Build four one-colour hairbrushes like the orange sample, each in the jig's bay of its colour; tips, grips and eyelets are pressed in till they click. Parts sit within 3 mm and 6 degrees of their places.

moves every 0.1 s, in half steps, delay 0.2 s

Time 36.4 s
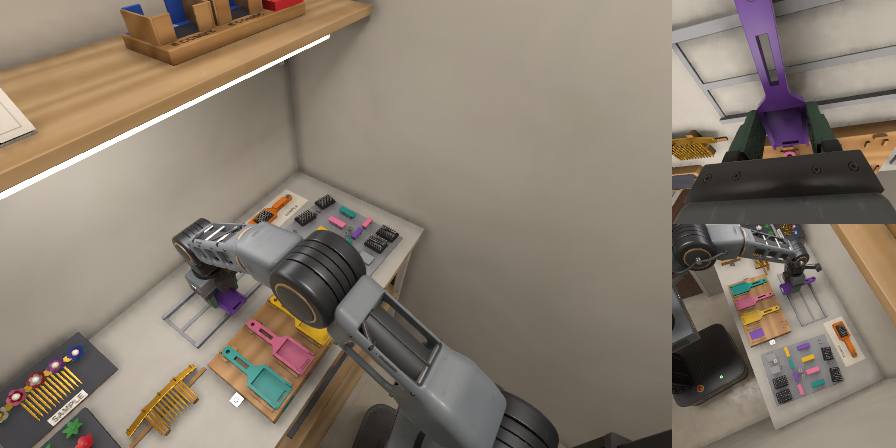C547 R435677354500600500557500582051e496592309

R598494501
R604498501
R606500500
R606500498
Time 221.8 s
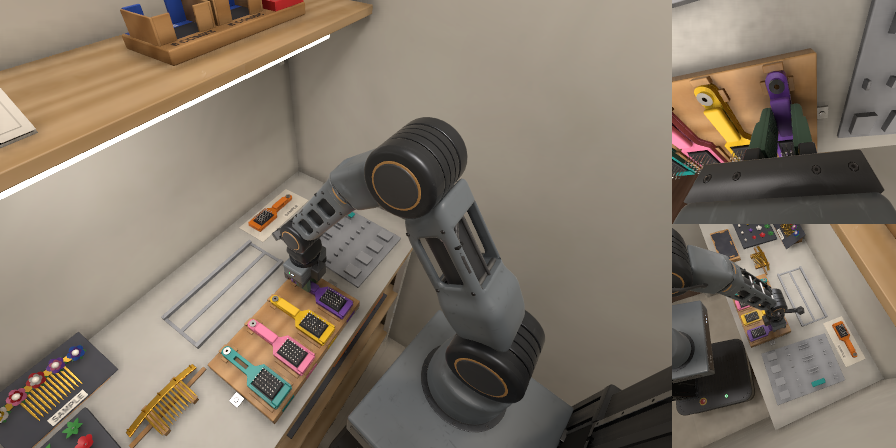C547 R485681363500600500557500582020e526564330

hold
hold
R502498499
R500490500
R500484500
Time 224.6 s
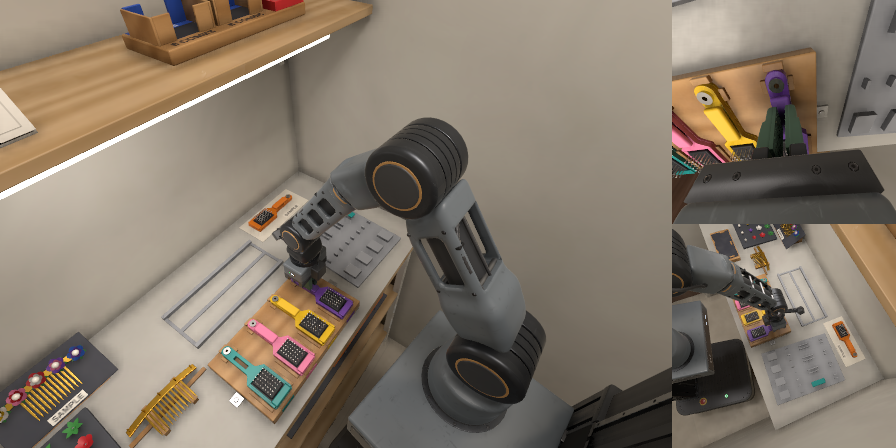C547 R485681363501600500557500582007e526564330

R507458519
R514474540500502500500
R523490564
R529496581500502500500
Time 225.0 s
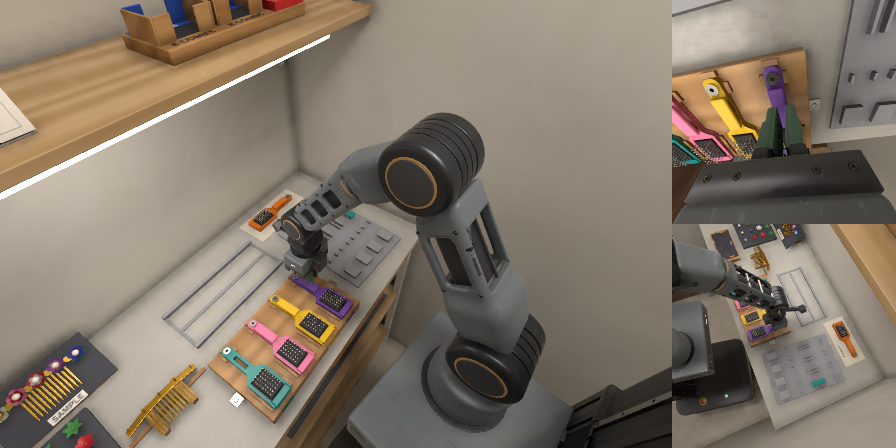C547 R486674366500600500557500582007e529562328

R533500592
R535502598502502499500
R537500597502504499500
R537500597
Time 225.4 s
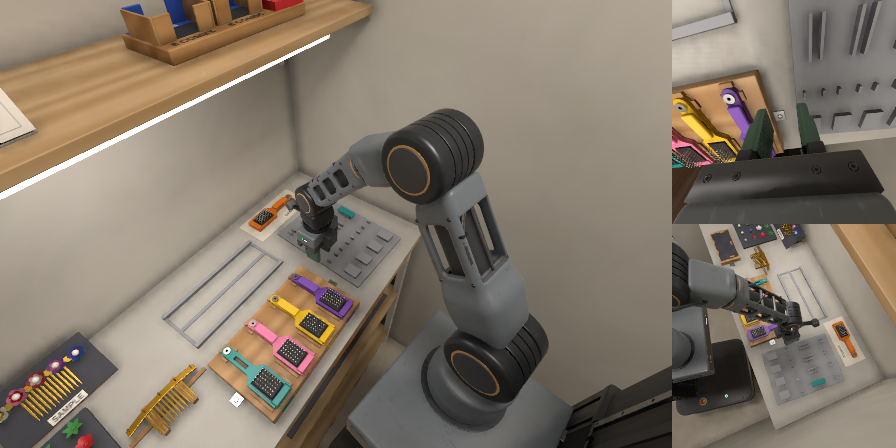C547 R492673384500600499558501581031e532564336

R535500598500502500500
R535500598500502500500
R535500598502502499500
R535500596502502499500
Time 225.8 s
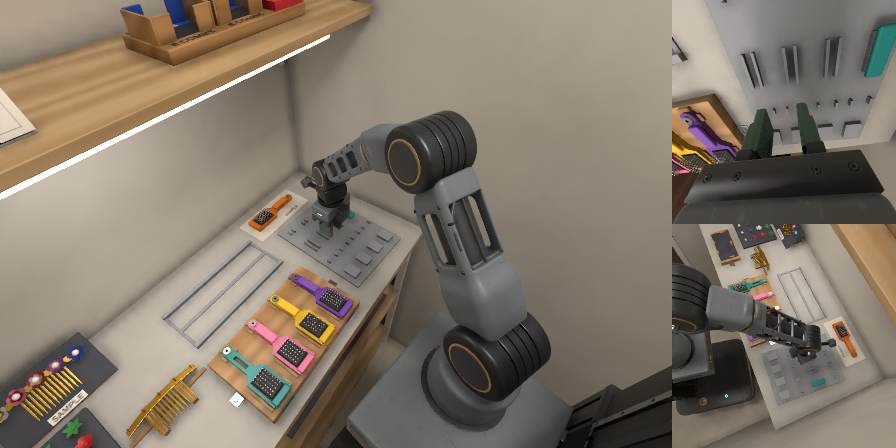C547 R500673405500600499560501580031e534570346

R533500590
R530502583500502500500
R522510562
R514520540502502499500
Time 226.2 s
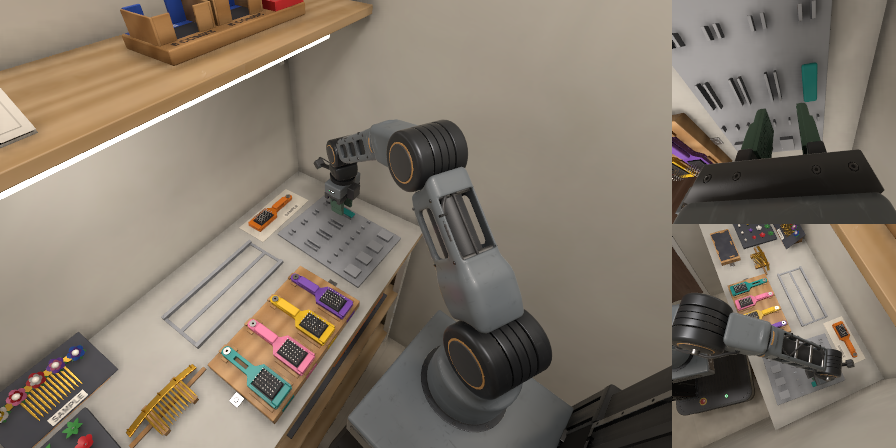C547 R507673425500600500561500579031e537579357

R507532519
R502540506
R500534500
R500522500
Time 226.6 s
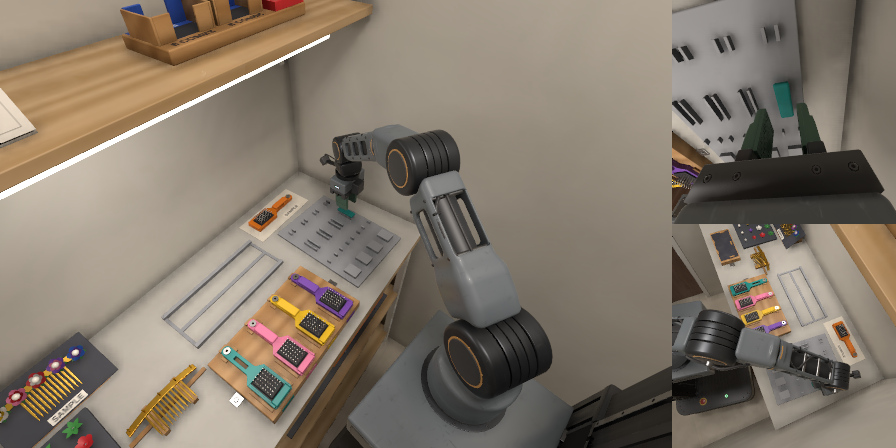C547 R510679433500600500562500579031e538587363

hold
hold
hold
R499502498
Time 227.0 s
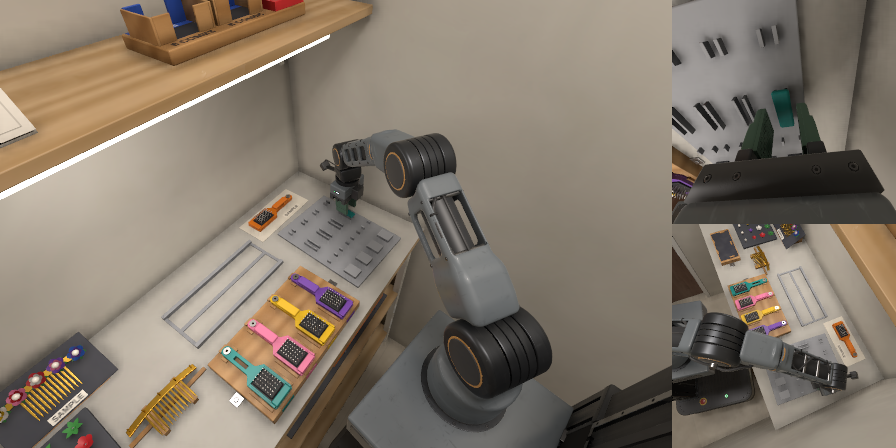C547 R510682433500600500562500579031e537589365

R500504500
R498508501
R498514501
R500516500
R501514502
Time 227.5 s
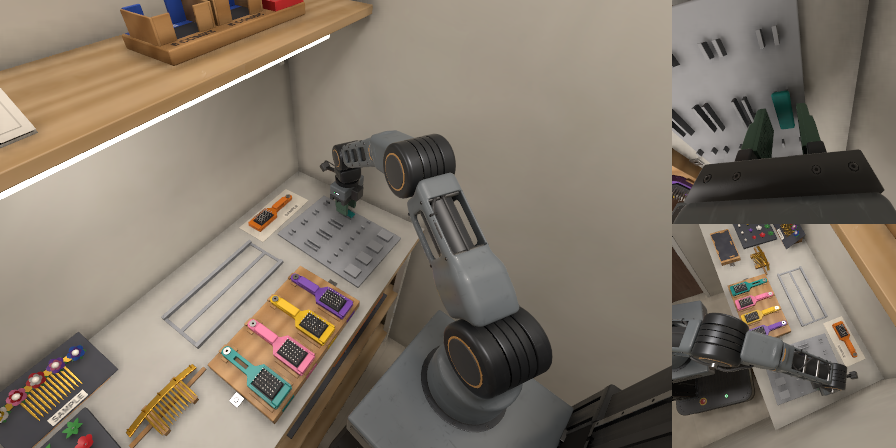C547 R510684433500600500562500579031e537590365

R501510502
R500506500
hold
hold
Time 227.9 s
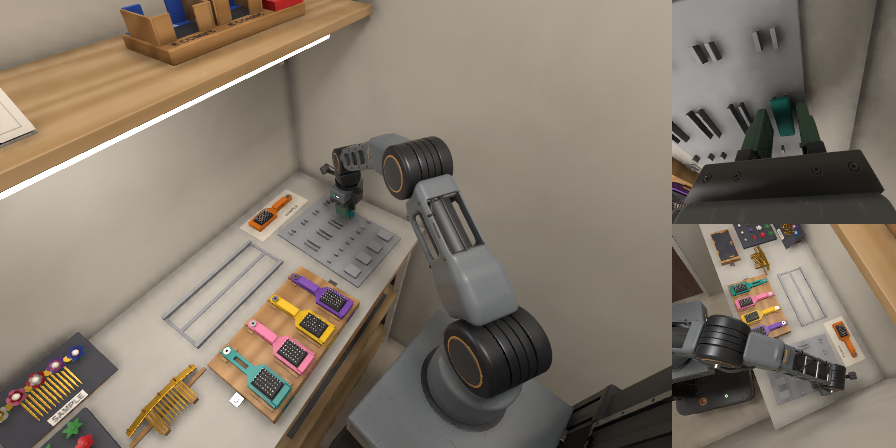C547 R510686433500600500562500579031e537592366

R500500500500500500468
hold
hold
hold
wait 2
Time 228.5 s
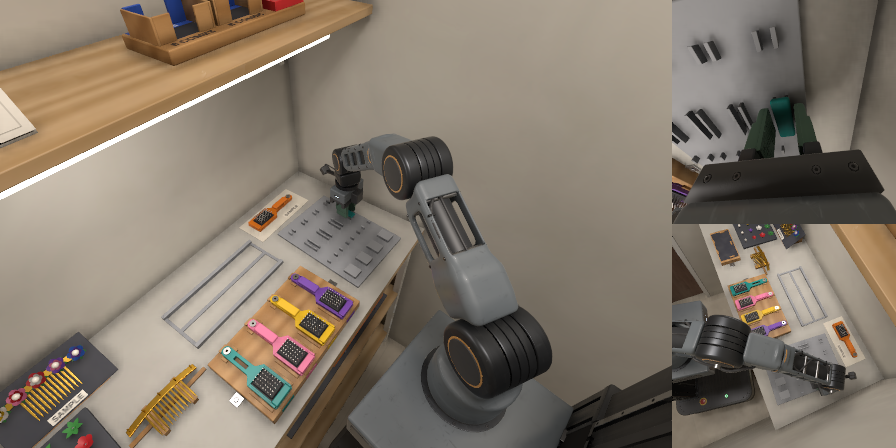C547 R510687433500600500562500579022e537592366

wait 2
R500490500
R500478500
R499454496
R494438489
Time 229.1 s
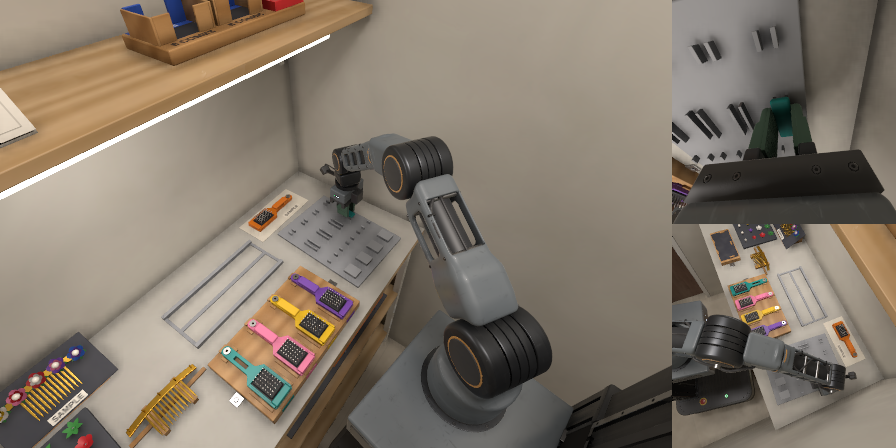C547 R510686433500600500562500579020e537591366

R485440469
R475458449
R464478430
R457492416
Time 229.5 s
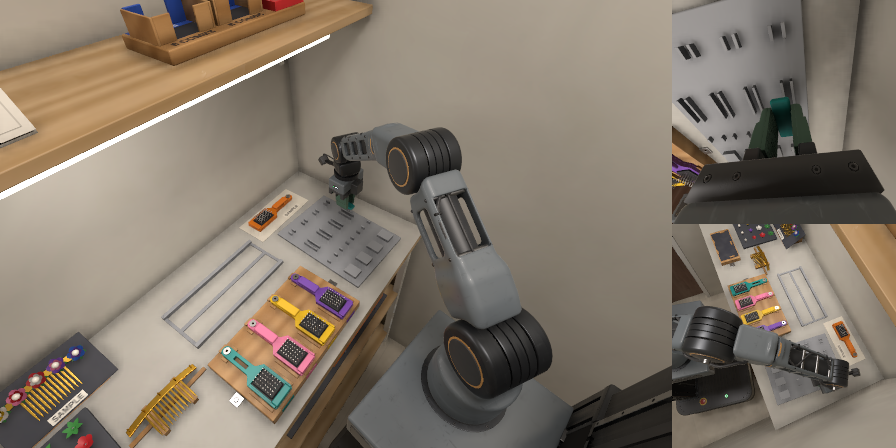C547 R509675430500600500562500579020e537584361

R453500406498498501500
R453500406
R453500406
R453500406500498500500
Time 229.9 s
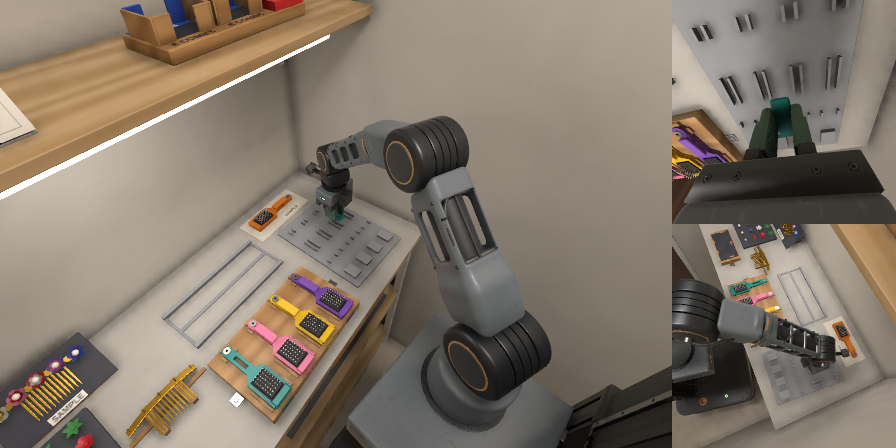C547 R500672412500600500561500579020e534574351

R453500406
R453500406498498501500
R454500408498498501500
R454500408
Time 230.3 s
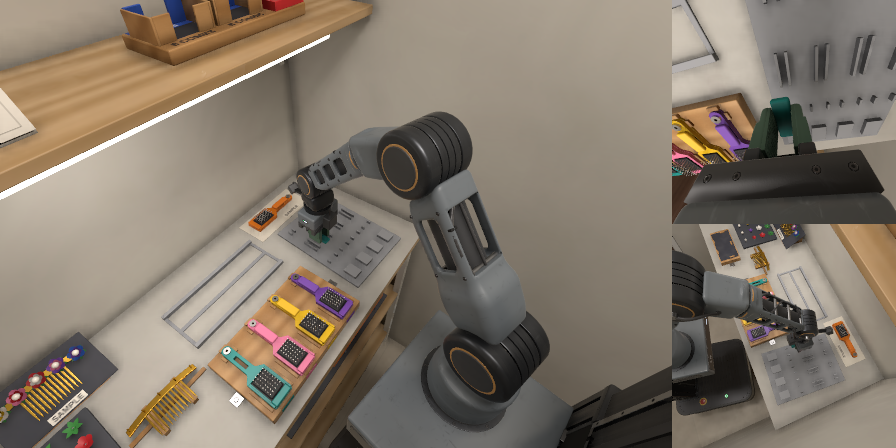C547 R490672392500600501560499580020e531568341

R453500406
R453500404498498501500
R453500406
R454500408500498500500
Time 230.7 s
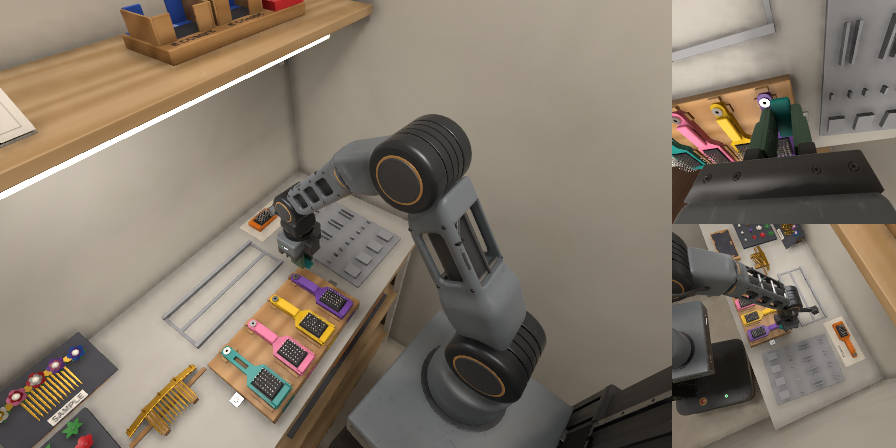C547 R480672372500600500560500580020e527564331

R454500408500498500500
R454500408498498501500
R453500406498498501500
R453500404
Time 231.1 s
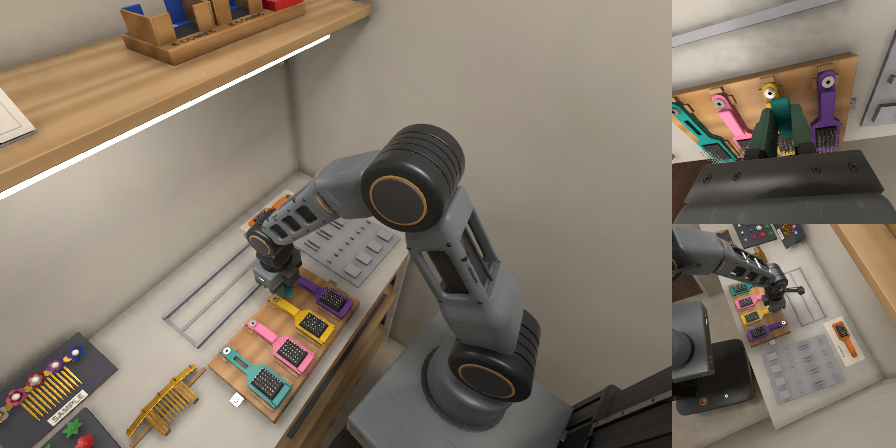C547 R470672352500600501559499581020e523563322

R453500406
R453500411498498501500
R457502418
R464508430
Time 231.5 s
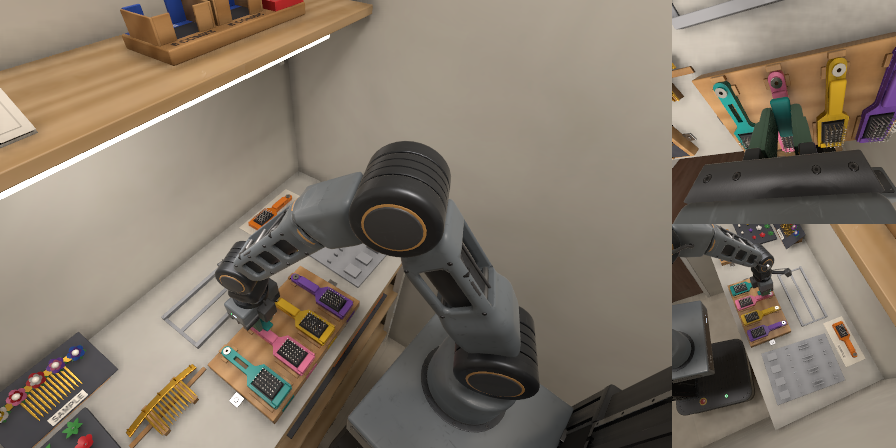C547 R460672331500600501558499582020e519563314

R477514453
R487520477
R495522491
R499520498
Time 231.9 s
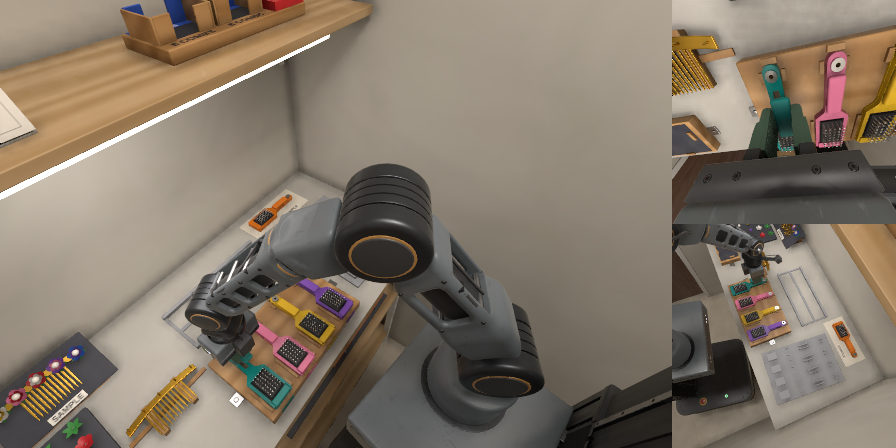C547 R453674316500600500557500582020e514566308

R500514500
hold
hold
R501500502
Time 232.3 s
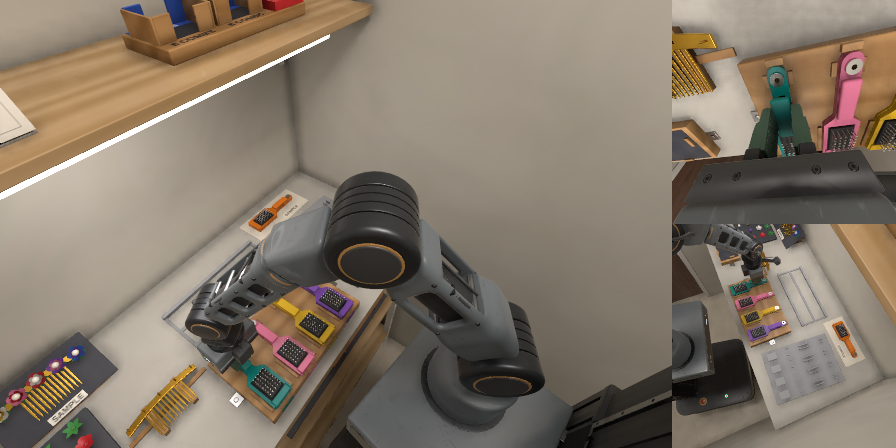C547 R452678315500600500557500582020e511568307

hold
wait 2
R499500498
R501502497
R501504497500498500500
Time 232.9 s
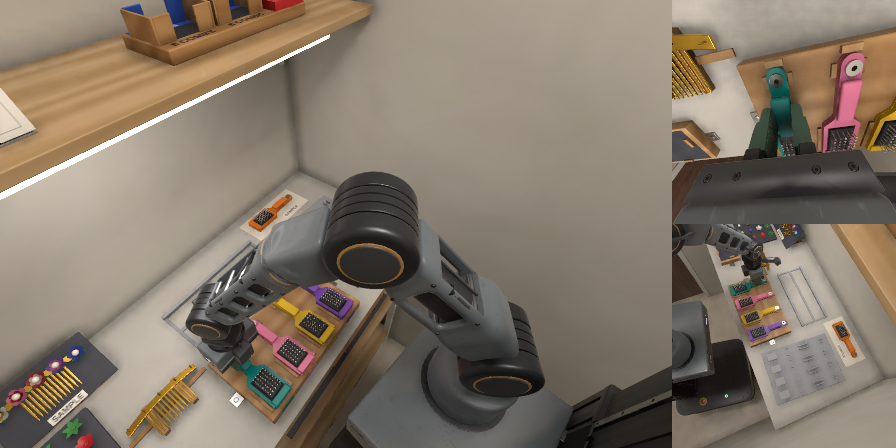C547 R452678315500600500557500582020e511568308

R502508499
R502508499
R500508500
R499506503
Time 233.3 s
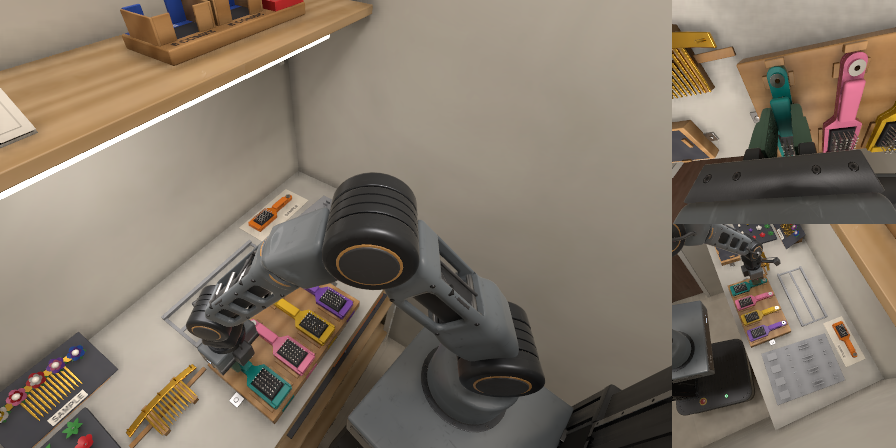C547 R452679315500600500556500583020e511568307

R497506503
hold
R500502500
hold
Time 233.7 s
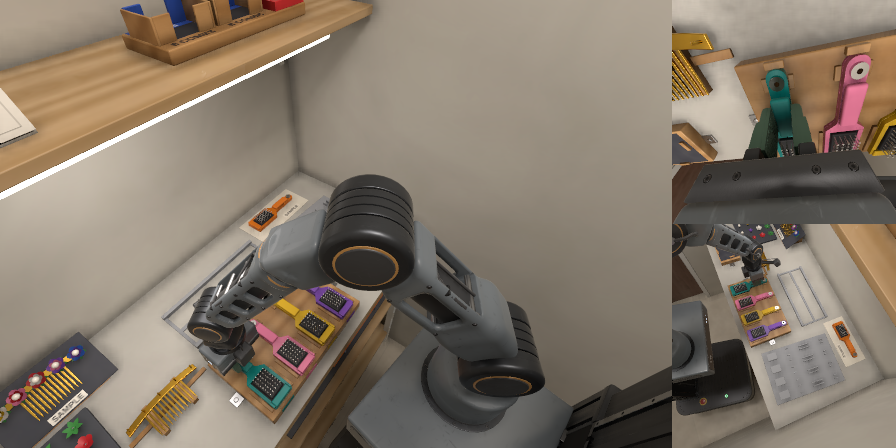C547 R452680315500600500556500583020e510569308

hold
R500500500
hold
R500502500
R500504500
R500506500500500500510
R500504500500500500509
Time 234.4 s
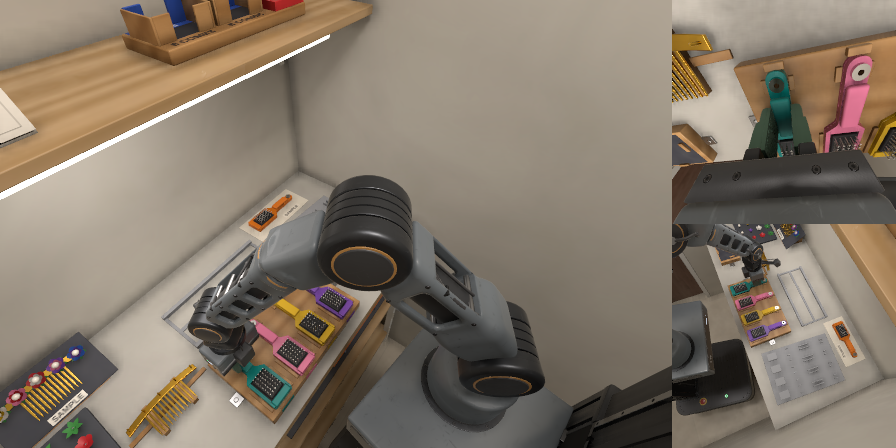C547 R452681315500600500556500583020e510569308

R500502500
hold
hold
R500490500
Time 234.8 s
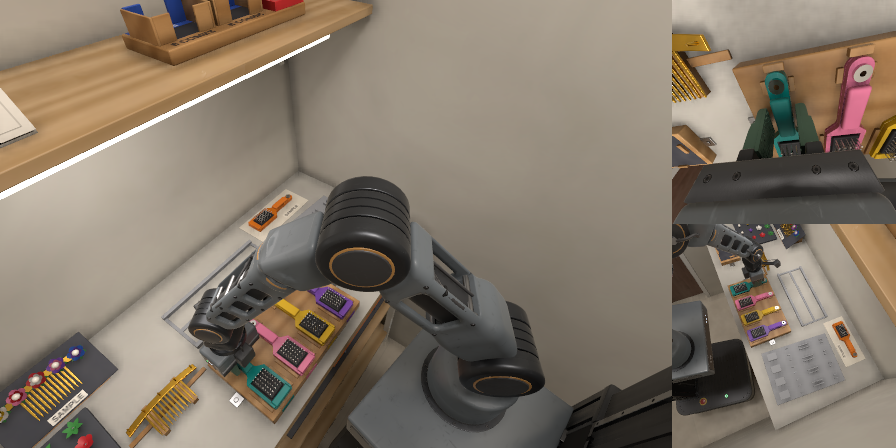C547 R452682315500600500556500583030e509570308

R500484500500500500480
R500486500
hold
R500500500
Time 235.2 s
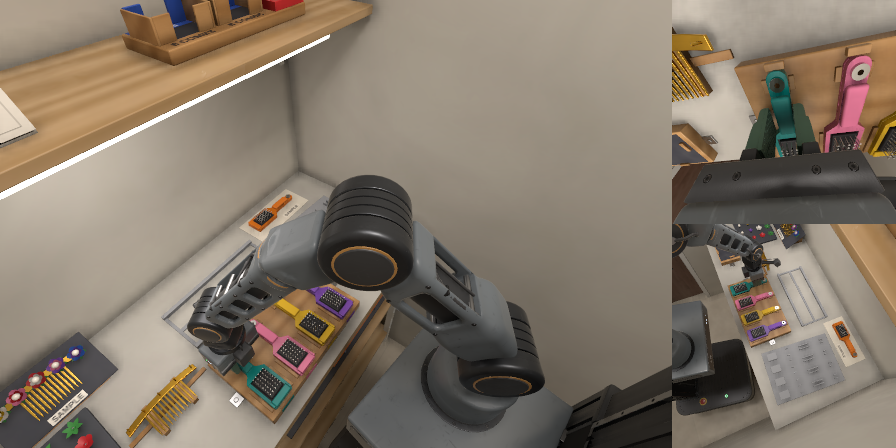C547 R452680315500600500556500583020e510569308

hold
R500506500
R500512500
R500516500
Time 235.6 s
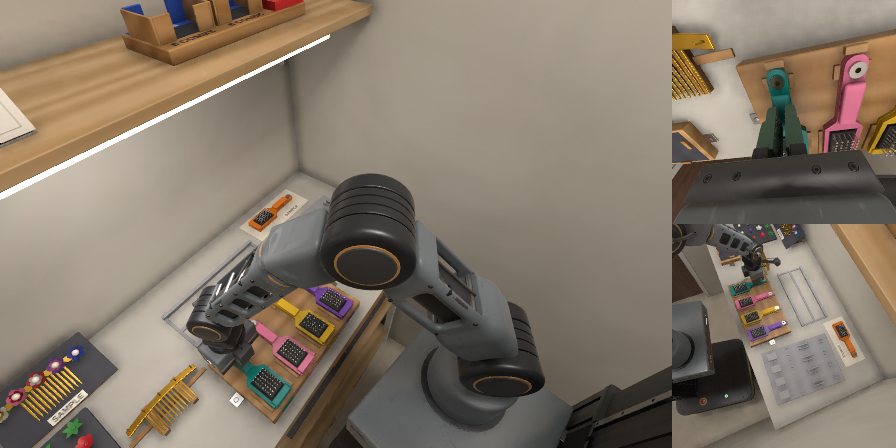C547 R452679315500600500556500583007e511569308

R500520500
R500526500
R500530500
hold
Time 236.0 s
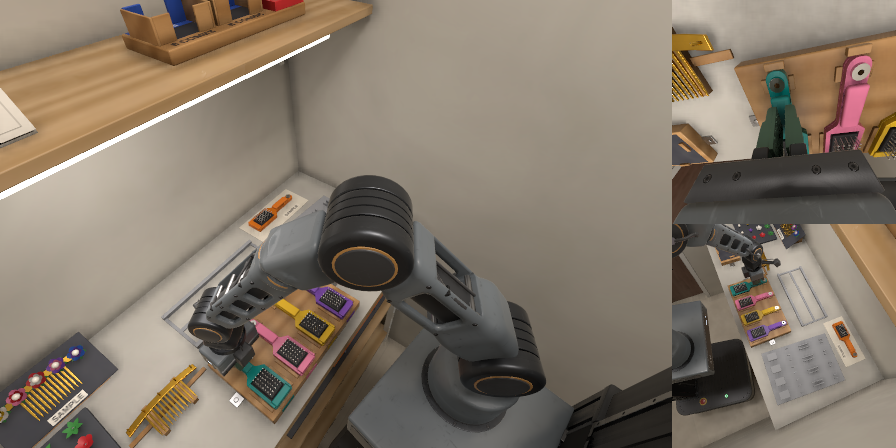C547 R452681315500600500556500583007e510569308

R500530500
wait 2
R500520500
R500508500500500500540
R502482499501500502540
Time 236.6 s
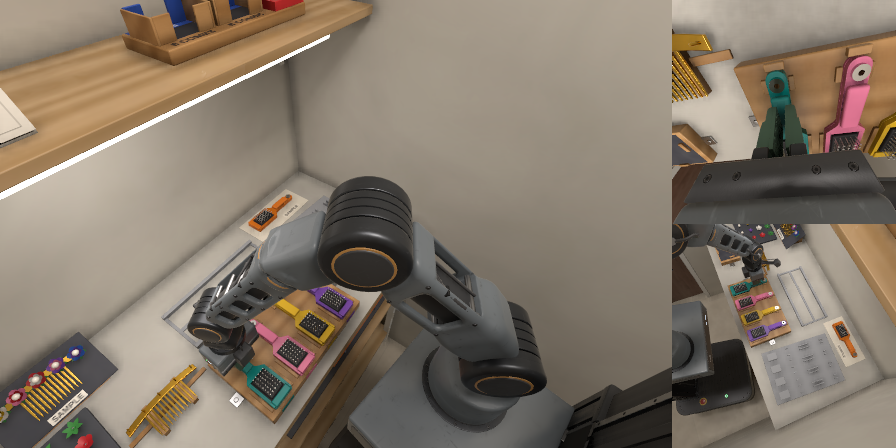C547 R452681315500600500556500583007e509570308

R502454499501500502540
R510444498501500502540
R522454496500500500540
R542458491500500500540
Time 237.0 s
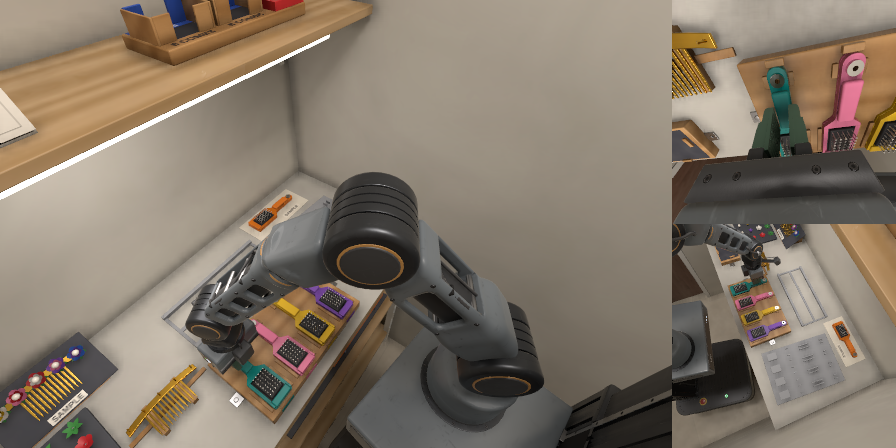C547 R452676315500600500556500583019e512567307

R563454486500500500540
R577450483500500500540
R579448484499500498539
R574454486
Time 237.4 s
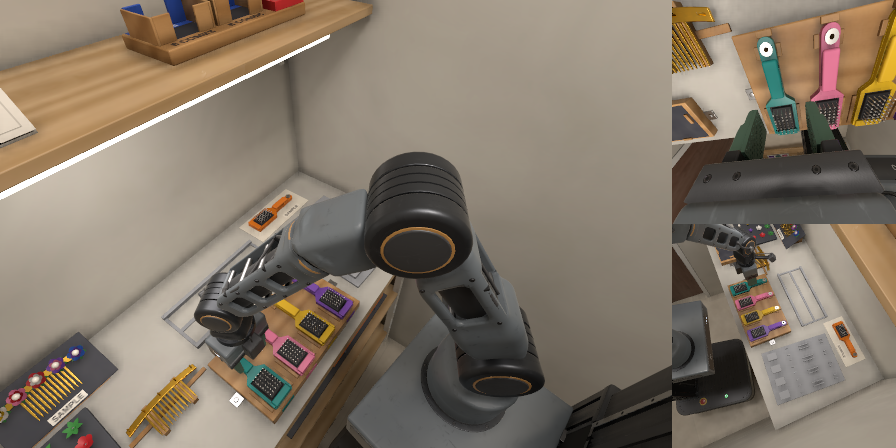C547 R461666313499600500556500583055e523559306

R563460486
R539474490
R519488495
hold
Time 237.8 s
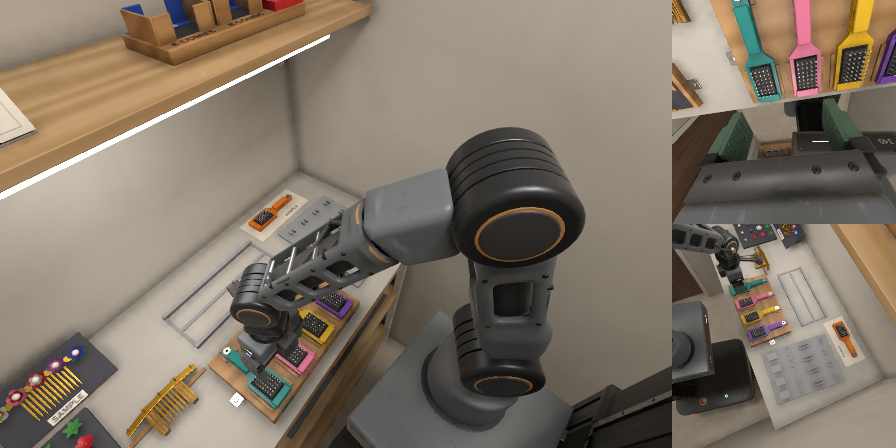C547 R476656310500600500556500583091e541552303

hold
R500500500
hold
hold
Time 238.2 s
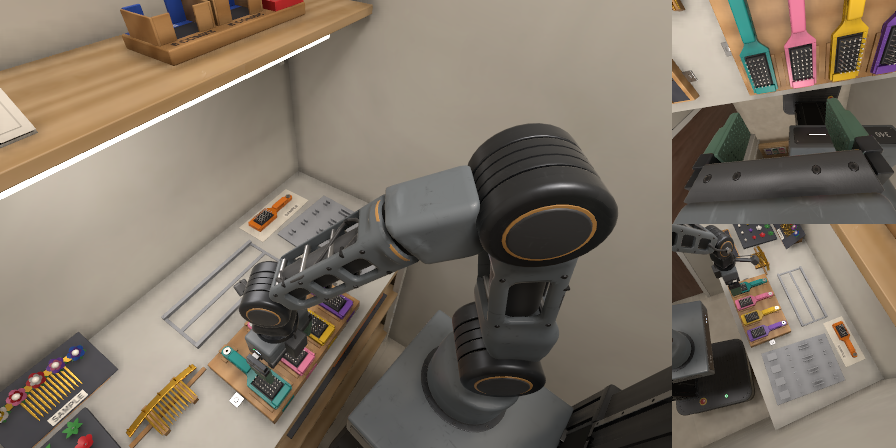C547 R479654310500600500556500583094e544551303

hold
hold
hold
hold
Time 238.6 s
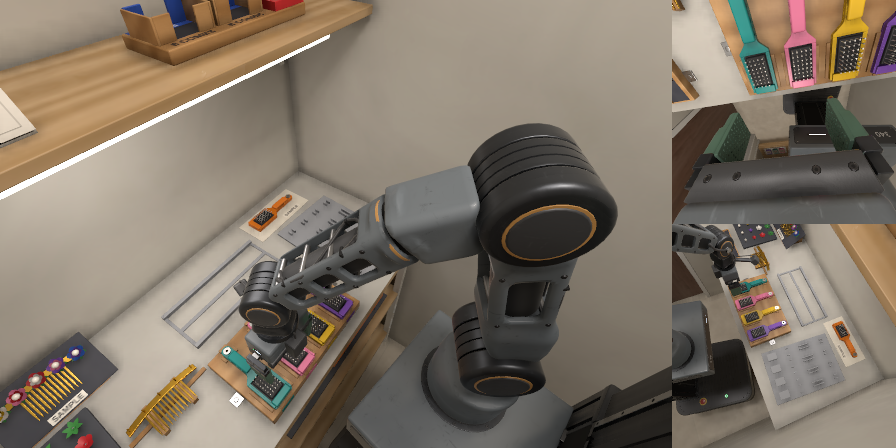C547 R479654310500600500556500583094e544551303

hold
hold
hold
hold
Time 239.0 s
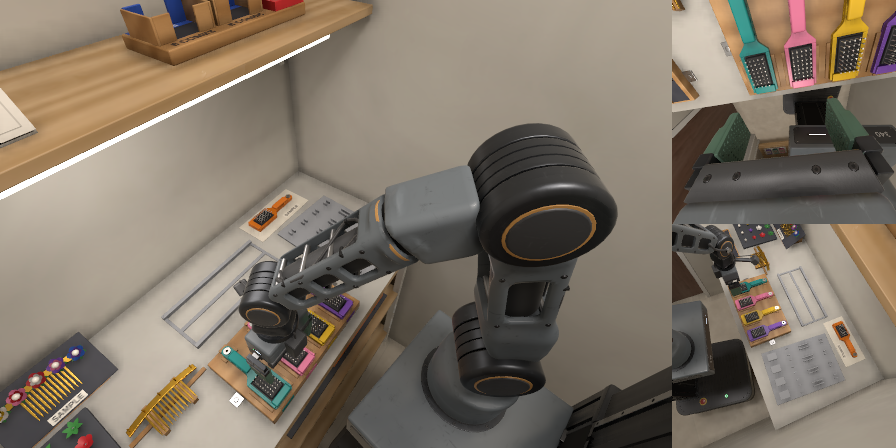C547 R479654310500600500556500583094e544551303

done
